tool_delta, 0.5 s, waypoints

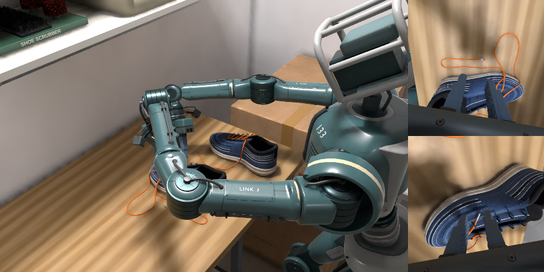R -101 824 1064, 11 85 -52, 74 -42 -52, 24. L -137 719 887, 0 100 -1, -69 1 72, 30. Base. Camera 919, -2 57 82, 100 3 0

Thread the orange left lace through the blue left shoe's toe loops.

R500503521500499499494 L500500500 B500500500
